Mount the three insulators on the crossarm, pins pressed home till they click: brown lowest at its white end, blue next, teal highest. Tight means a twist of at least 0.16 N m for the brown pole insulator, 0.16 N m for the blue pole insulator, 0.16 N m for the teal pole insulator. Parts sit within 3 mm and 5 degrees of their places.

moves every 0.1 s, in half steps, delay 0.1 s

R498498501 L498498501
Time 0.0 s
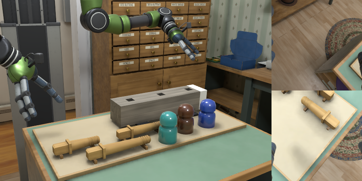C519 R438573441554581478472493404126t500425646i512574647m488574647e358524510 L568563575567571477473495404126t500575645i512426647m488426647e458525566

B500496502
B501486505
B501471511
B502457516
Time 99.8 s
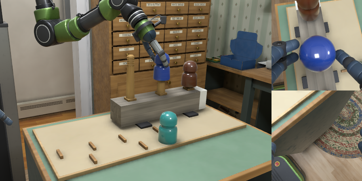C519 R407585425556581486486493401126t500425646i512574647m488574647e318535482 L523552495548585520535503406053t500536645i512466646m488465646e420535539

Lt500499500i500500501m500501500
L497492497500492494500t500496500i500503500m500503500
L491494503499564498500t500492498i500506499m500506499
L487496509500616500500t500490498i500508498m500509499
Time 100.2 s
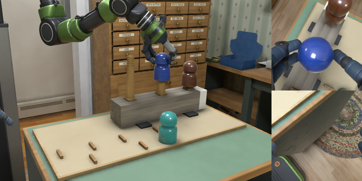C519 R407585425556582486486493401126t500425646i512574647m488574647e318535483 L524551494534584542577501437048t500532645i512468647m488467647e427533531

L488496511498642499500
L492496512499654498500t500489498i500510498m500509498
L495496511497660497500i500509498
L497496510497664497500
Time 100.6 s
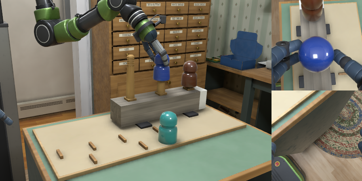C519 R407585425556581486486493401126t500425646i512574647m488574647e318535483 L523551495551585514524502403044t500531645i512470646m488469647e419535541

L499496510494666498500
L502494509494640498500t500495499i500504499m500504499
L500494508t500501500i500501500m500501500
Lt500502500i500499500m500499500
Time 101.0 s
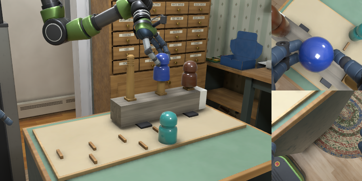C519 R407585425556581486486493401126t500425646i512574647m488574647e318535482 L523552495545584471444501417044t500531645i512470646m488469646e428534543

Lt500503500i500497500m500497500
L496494501500504500500t500503500i500496500m500496500
L496496501t500505500i500494500m500495500
Lt500504500m500497500
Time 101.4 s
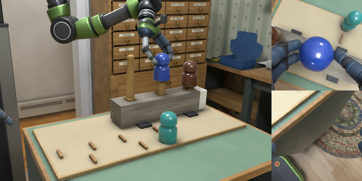C519 R407585425556582486486493401126t500425646i512574647m488574647e318535482 L523551495539584461429500429050t500534645i512468647m488466646e433532543

Li500497500
hold
hold
L495498496502452501500
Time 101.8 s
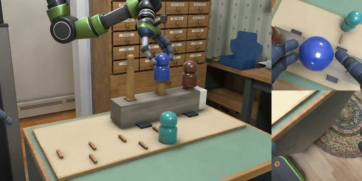C519 R407585425556582486486493401126t500425646i512574647m488574647e318535482 L523551495539584461429500429057t500538645i512463647m488464646e433532543

L493498494502402501500
L493498489502362501500
L493494489499344498500
L495492488497342495500
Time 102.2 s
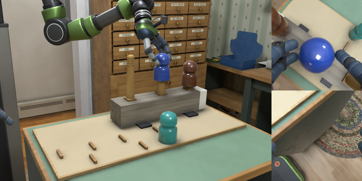C519 R407585425556582486486493401126t500425646i512574647m488574647e318535482 L524552495548585480460501408057t500538645i512463647m488464646e425534543

L500492487497342495500t500497500i500503500m500503500
L504492487498342493500t500495500i500505500m500505500
L506492487498346493500
L505492489498384491500t500495500i500505500m500505500
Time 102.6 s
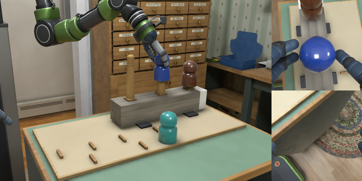C519 R407585425556581486486493401126t500425646i512574647m488574647e318535482 L523552495547585524541503409054t500536645i512465647m488465646e421535539

L500490492498436491500t500499500i500501500m500501500
L494494498499512496500t500496499i500503499m500504499
L490496505501578498500t500492499i500506499m500507499
L488498511500624500500t500490497i500508498m500509498
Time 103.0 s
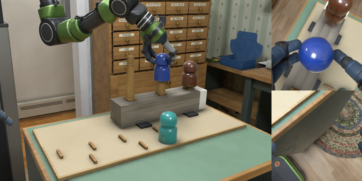C519 R407585425556582486486493401126t500425646i512574647m488574647e318535483 L524551494534584542577501436048t500532645i512468647m488467647e426533532

L490498512499646498500t500490498i500507499
L493496510497654497500t500489498i500508499m500509499
L497496510497660497500m500508499
L499496510496664499500
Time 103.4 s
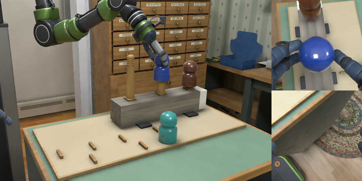C519 R407585425556581486486493401126t500425646i512574647m488574647e318535483 L523552495552585512520502402044t500531645i512470646m488469646e419535541

L502496509496666499500t500491499i500507499
L502494509494632500500t500496499i500503499m500504499
L500494506496580501500t500501500i500500499m500500499
L498496501498502501500t500502500i500498500m500498500
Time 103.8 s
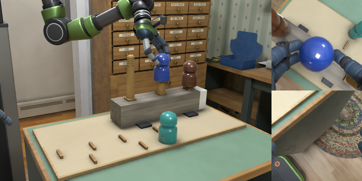C519 R407585425556581486486493401126t500425646i512574647m488574647e318535482 L523552495544584469441501419045t500531645i512470646m488469647e429533543

L493496494500430500500t500503500i500497500m500497500
L490496491500378500500t500504499i500496500m500496500
L491496489501350498500t500505500i500495500m500496500
L495494490499342498500t500503500i500496500
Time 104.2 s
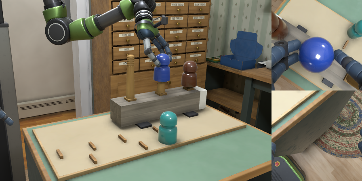C519 R407585425556582486486493401126t500425646i512574647m488574647e318535483 L524552495547585476454501411051t500535645i512467646m488466646e426534543

L499494489497340495500t500500501i500500501m500501500
L504492487498342493500t500495500i500505500m500505500
L508492486498344493500t500495500i500505500
L508490488498370491500t500495500i500505500m500505500
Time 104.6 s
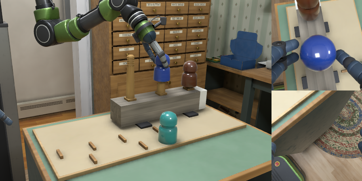C519 R407585425556581486486493401126t500425646i512574647m488574647e318535482 L523553495548585521535503406054t500536645i512465647m488465646e420535540

Lt500499500i500501500m500501500
L497492497500484494500t500495499i500504499m500503499
L493494504499556498500t500492499i500507499m500507499
L489496507500608500500t500490498i500508498m500509498
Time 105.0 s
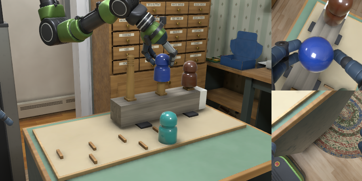C519 R407585425556582486486493401126t500425646i512574647m488574647e318535483 L524552494533584542578501437048t500532645i512469647m488467647e427533531

L488496511500638500500
L490496512499652498500t500489498i500509499m500509499
L495496511497658497500
L497496510496664499500i500508499m500508499
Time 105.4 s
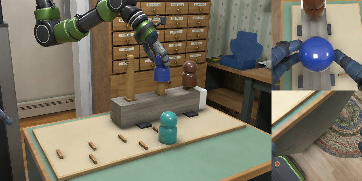C519 R407585425556581486486493401126t500425646i512574647m488574647e318535483 L523552495551585516528502404044t500531645i512470646m488469646e419535540

L499496510496666499500
L500496508494648498500t500494499i500505499m500505499
L500494506494602498500t500499500i500501500m500501500
L497494503496536501500t500502500i500499500m500499500
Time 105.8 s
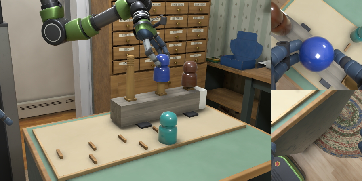C519 R407585425556581486486493401126t500425646i512574647m488574647e318535482 L523552495546585473447502415044t500531645i512470647m488469647e428534543

L495496496499458502500t500503500i500498500m500498500
L492496493501396502500t500503500i500496500m500496500
L491496489500358500500t500505500i500494500m500495500
L493494489499344498500t500503500i500494500
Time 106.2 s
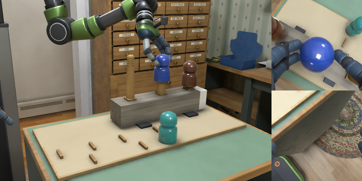C519 R407585425556582486486493401126t500425646i512574647m488574647e318535482 L524553495545585472448500415050t500534645i512468647m488467647e428534543

L497494489499342496500i500496500
L503494488498342493500t500495501i500505500m500505500
L506494487498344493500i500505500m500505500
L508492488498354491500t500495500i500505500m500505500
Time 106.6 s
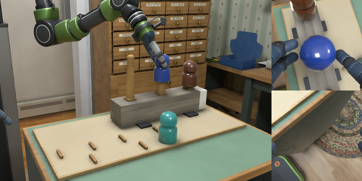C519 R407585425556581486486493401126t500425646i512574647m488574647e318535482 L523553495550585516527503404056t500536645i512464647m488464647e419535540

L505490489498396491500t500499500i500501500m500501500
L500490494500454494500t500496499i500503499m500502499
L494494500499530496500t500491498i500507499m500507499
L489496507501590498500t500488497i500510498m500511498
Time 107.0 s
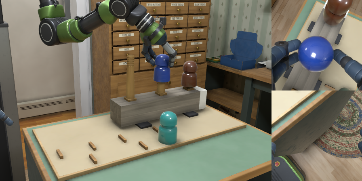C519 R407585425556582486486493401126t500425646i512574647m488574647e318535483 L524552494533584542578501437048t500533646i512468647m488467647e427533531

L488496511500628500500
L490496512498646499500t500489497i500509498
L493496510496656499500
L497496510496662499500
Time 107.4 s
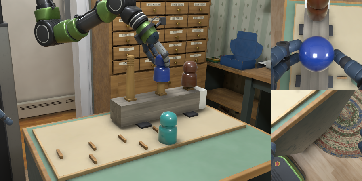C519 R407585425556581486486493401126t500425646i512574647m488574647e318535483 L523553495549585521535502406044t500531645i512470647m488469647e419535540

L499496510496666499500t500489498
L501496511494662498500t500491499i500507499m500507499
L500494508494622498500t500497500i500503500m500503500
Lt500501500i500499500m500499500
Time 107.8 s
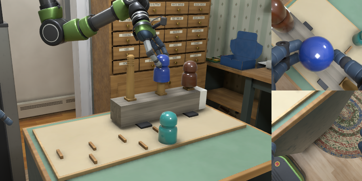C519 R407585425556581486486493401126t500425646i512574647m488574647e318535482 L523553495548585477454502411044t500531645i512470647m488469647e426534543

L497494503498530499500t500502500i500498500m500498500
L496494501t500503500i500497500m500497500
Lt500504500i500496500m500496500
Lt500504500i500495500m500496500
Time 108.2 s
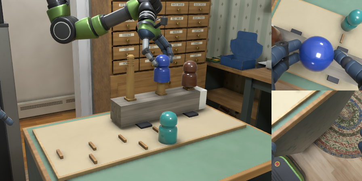C519 R407585425556582486486493401126t500425646i512574647m488574647e318535482 L523553495539584462429500429049t500533645i512468647m488467647e433532543

hold
Lt500502500
hold
hold
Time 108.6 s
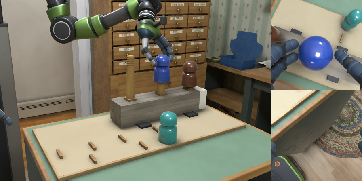C519 R407585425556582486486493401126t500425646i512574647m488574647e318535482 L523552495538584462429500430057t500537645i512463647m488463647e433532543

L495498496500452500500
L493498494500404500500
L493498489500362500500
L493496489498344499500
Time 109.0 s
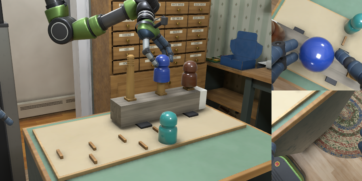C519 R407585425556582486486493401126t500425646i512574647m488574647e318535482 L524553495544585470442501418057t500538645i512463647m488463647e429533543

L495494488497340497500
L500494487497340495500t500497500i500504500m500504500
L504492487498344493500t500495500i500505500m500505500
L508492486498348491500i500505500m500505500
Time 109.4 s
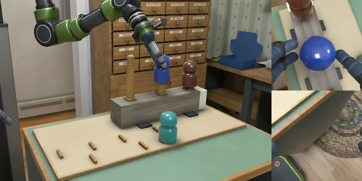C519 R407585425556581486486493401126t500425646i512574647m488574647e318535482 L523553495550586513521503402057t500537645i512463647m488463647e419535541

L506490487498384491500t500495500i500505500m500505500
L503490490498434491500t500498500i500502500m500502500
L494494498499508496500t500494499i500505499m500505499
L490496505501572498500t500491498i500508498m500509498
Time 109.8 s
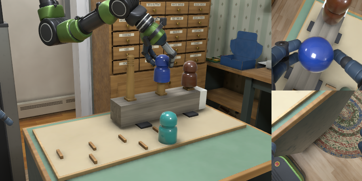C519 R407585425556582486486493401126t500425646i512574647m488574647e318535482 L524553494534584542577501436047t500532645i512468647m488467647e426533532

L488498511500618500500t500490498m500510498
L488498511499642498500t500489497i500509498m500510498
L492496512499654498500
L495496511497660497500t500489498
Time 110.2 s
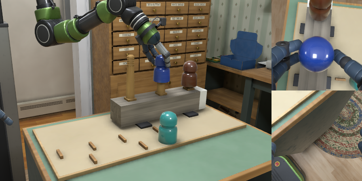C519 R407585425556581486486493401126t500425646i512574647m488574647e318535483 L524553495548585523541502409044t500531645i512470646m488469647e420535539

L497496510496664499500
L500496508496664499500t500490498i500507499m500508498
L500494508494634498500t500495499i500503499m500504499
Lt500501500i500500501m500501500
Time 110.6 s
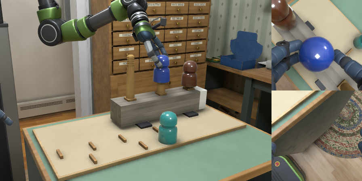C519 R407585425556581486486493401126t500425646i512574647m488574647e318535482 L523553495549585480460501408044t500531645i512470646m488469647e424535543

L498494501498510499500t500502500i500499500m500499500
L495496496500438500500t500503500i500497500m500497500
L492496491502384501500t500503500i500496500m500496500
L491496489500354500500t500505500i500494500m500495500
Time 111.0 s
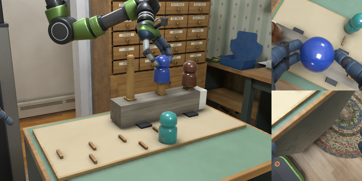C519 R407585425556582486486493401126t500425646i512574647m488574647e318535482 L524553495543584467439500420048t500534645i512469647m488468647e430533543

L495494488499344498500t500503500
L499494489497342495500m500498500
L504492487498344493500t500495501i500505500m500505500
L506492487498344493500i500505500m500505500
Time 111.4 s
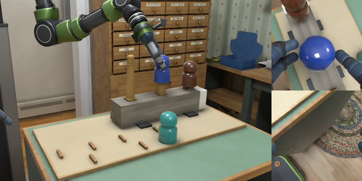C519 R407585425556581486486493401126t500425646i512574647m488574647e318535482 L523554495551585509513502401057t500537645i512464647m488463647e419535541

L506490487498366493500i500505500m500505500
Lt500499500i500501500m500501500
L499492496500476494500t500495499i500504499m500504499
L493496502499548496500t500491498i500507499m500507499
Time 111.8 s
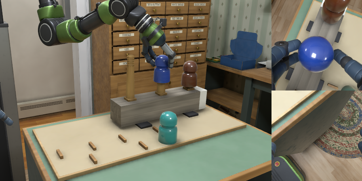C519 R407585425556582486486493401126t500425646i512574647m488574647e318535482 L524553494534585541575501434048t500533646i512468647m488467647e426533532

L489498507501602498500t500489497i500509498m500510498
L488498511500636500500
L490498512498650499500t500489497i500509498m500510498
L495496511496658499500
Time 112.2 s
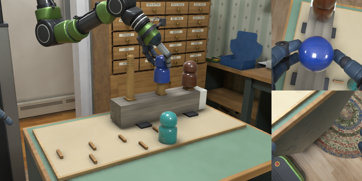C519 R407585425556581486486493401126t500425646i512574647m488574647e318535483 L524553494546584527548502412045t500531645i512470646m488469647e420535538

L497496510496662499500t500489498
L499496510494664498500
L501496511494652498500t500493499i500505499m500506499
L500494508494606498500t500498500i500501500m500501500
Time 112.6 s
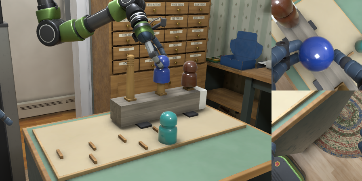C519 R407585425556581486486493401126t500425646i512574647m488574647e318535482 L523554495550585484468502405044t500531645i512470646m488469646e423535543

L499494504496544499500t500501500i500499500m500499500
L495496496498464499500t500502500i500497500m500498500
L492496491500402500500t500503500i500496500m500497500
L491496489502362501500t500504500i500495500m500495500
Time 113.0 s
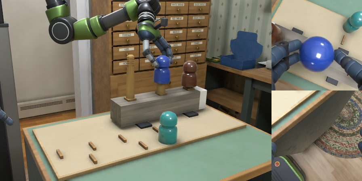C519 R407585425556582486486493401126t500425646i512574647m488574647e318535482 L524554495542584465436500423048t500533645i512469646m488467647e431533543

L493494489500346500500t500504500
L497494489499342498500
L502494488497342495500t500495500i500505500m500505500
L506494487498344493500t500495500i500505500m500505500
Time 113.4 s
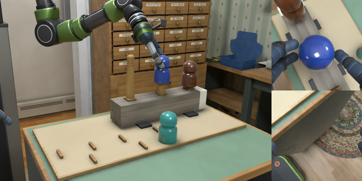C519 R407585425556581486486493401126t500425646i512574647m488574647e318535482 L523554495552585504505502400056t500537645i512464646m488463647e419535542

L508492488498352491500m500505500
L505488489498394491500t500500501i500501500m500501500
Lt500497500i500502500m500502500
Lt500493499i500505499m500505499
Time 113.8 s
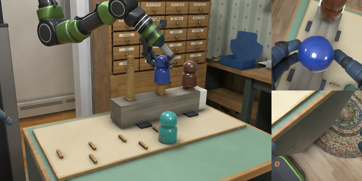C519 R407585425556582486486493401126t500425646i512574647m488574647e318535482 L524554494535585540573502432048t500533645i512468646m488467647e425533533

Lt500489497i500508498m500509498
hold
Lt500489497i500509498m500510498
L498496499
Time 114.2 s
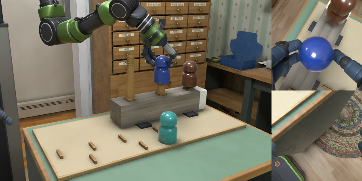C519 R407585425556582486486493401126t500425646i512574647m488574647e318535483 L524553494533584543580500440045t500531645i512469646m488468646e427533531

Lt500490498
L498496499500504500500t500488497i500511498m500512498
L496496501500518500500t500482495i500515497m500516497
L494496500500532500500i500516497
L493496502501546498500t500481494m500517496
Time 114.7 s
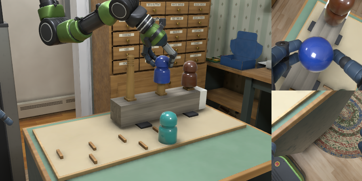C519 R407585425556582486486493401126t500425646i512574647m488574647e318535483 L524553494534584542577500437044t500530645i512470646m488468646e426533531

L493496502501552498500i500515496
L493496504501554498500
L493496504500554500500
L494496505498554499500
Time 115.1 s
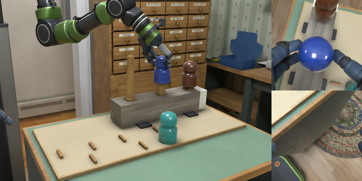C519 R407585425556582486486493401126t500425646i512574647m488574647e318535483 L524554494544584532558501418044t500530645i512470646m488468646e422534536

L494496505498556499500
L494496505498556499500
L494496505498556499500
L494496505500556500500
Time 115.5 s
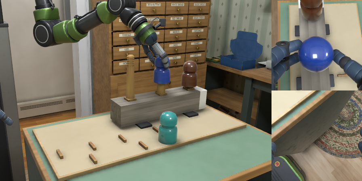C519 R407585425556582486486493401126t500425646i512574647m488574647e318535482 L524554494551584518532500405044t500530645i512470646m488468646e418535540

L496496505501556498500
L496496505501554498500
L496496505498554499500
L496496505498554499500
